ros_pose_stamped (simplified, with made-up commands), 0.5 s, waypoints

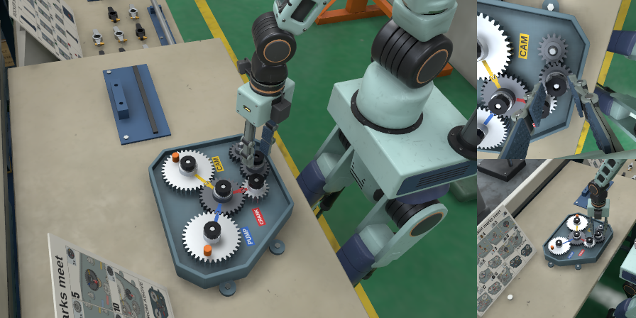R 299 -32 101, 0 0 -100, -91 -41 1, 40. Base. Camera 605 551 828, -27 -60 -75, -94 34 7
pose: {position: {x: 0.2986, y: -0.0319, z: 0.1012}, orientation: {x: 0.841, y: -0.541, z: -0.001, w: 0.003}}
gripper: {position: 0.0402}
base: {forward: 0.0000, left: 0.0000, turn_left: 0.000}

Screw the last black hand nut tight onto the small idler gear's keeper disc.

pose: {position: {x: 0.2986, y: -0.0318, z: 0.1014}, orientation: {x: 0.841, y: -0.541, z: -0.001, w: 0.003}}
gripper: {position: 0.0171}
